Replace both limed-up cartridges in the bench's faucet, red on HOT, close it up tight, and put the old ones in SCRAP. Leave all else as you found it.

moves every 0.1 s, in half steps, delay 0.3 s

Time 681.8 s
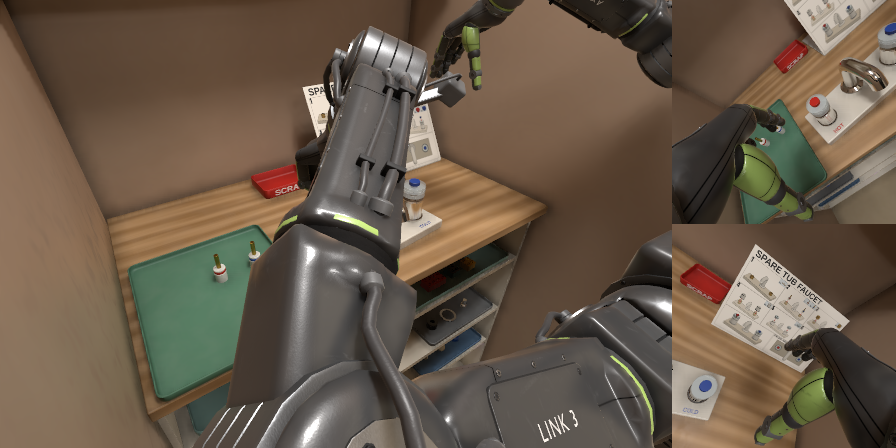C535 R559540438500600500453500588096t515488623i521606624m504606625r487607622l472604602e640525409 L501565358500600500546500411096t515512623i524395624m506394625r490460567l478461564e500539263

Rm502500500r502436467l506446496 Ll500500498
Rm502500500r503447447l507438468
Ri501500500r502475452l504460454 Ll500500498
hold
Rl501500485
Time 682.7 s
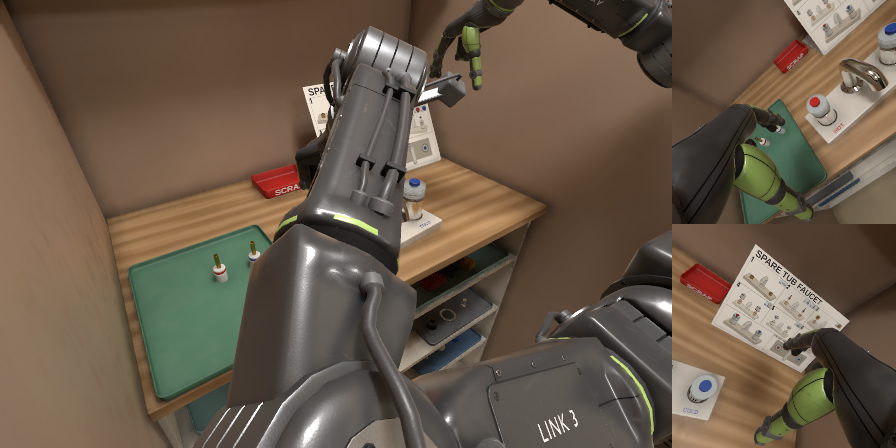C535 R559540438500600500453500588096t515488623i524605624m506606625r490540567l478539563e640525409 L501565358500600500546500411096t515512623i524395624m506394625r490460566l478461560e500539263

Rl500500498 B509477542
B507481535
B503491517
hold
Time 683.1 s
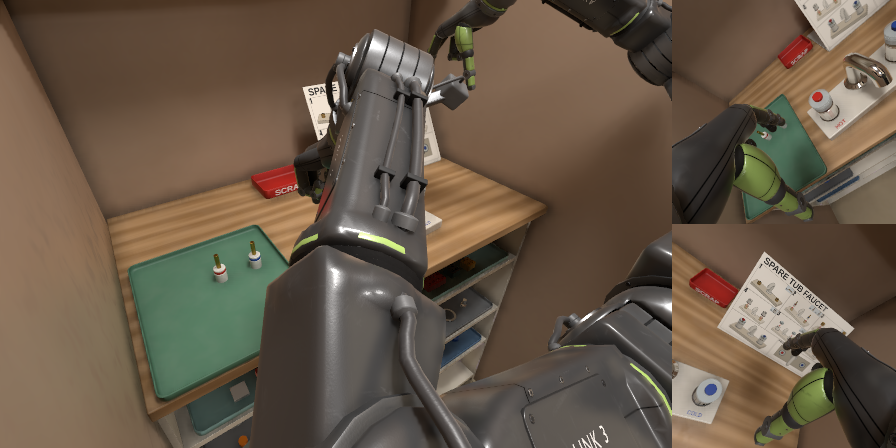C535 R554540437500600500448500586096t515488623i524605624m506606625r490540566l479539562e638525414 L501566354500600501552501414096t515512623i524395624m506394625r490460566l478461559e506538260

hold
hold
hold
hold
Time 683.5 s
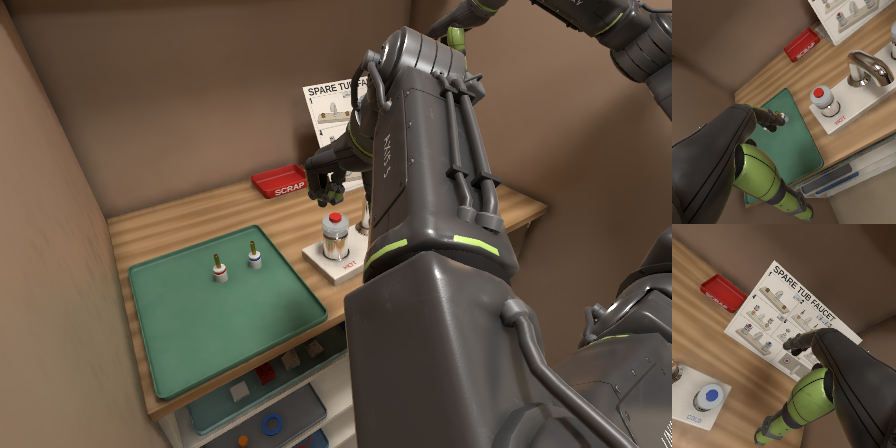C535 R551540438500600500443500582096t515488623i524605624m506606625r490540566l478539560e635525419 L504565352500600500557500418096t515512623i524395624m506394625r490460566l478461559e514539257

hold
hold
hold
hold
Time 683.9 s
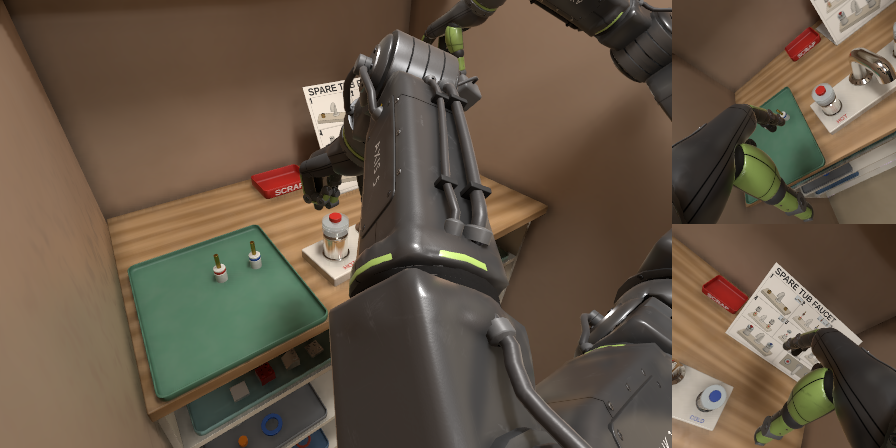C535 R551540437500600500443500582096t515488623i524605624m506606625r490540566l478539560e635525419 L503565351500600501557500418096t515512623i524395624m506394625r490460566l478461559e513539257

hold
hold
L503498499501498498500
L500500496504498497500
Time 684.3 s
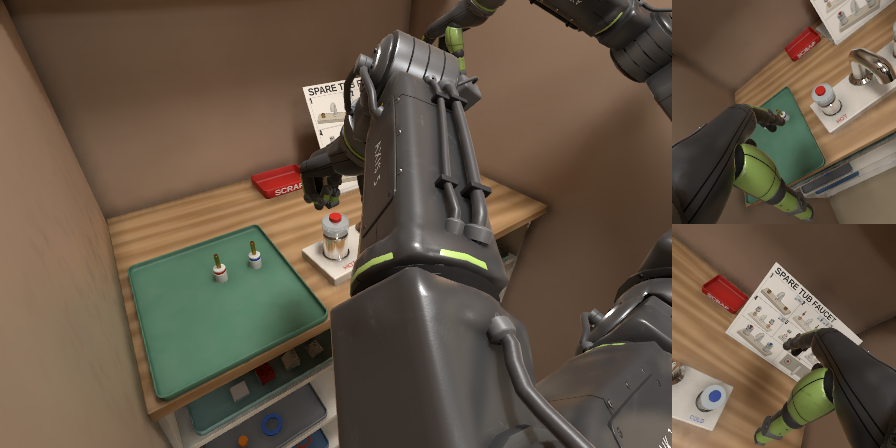C535 R550540437500600500443500582096t515488623i524605624m506606625r490540566l478539560e634525419 L503566351500600501557500418096t515512623i524395624m506394625r490460566l478461559e513539257

L497500492505496494500
L496502491506496492500e497524487
L495504493509496491500e497528487
L496504494510494489500e493536487
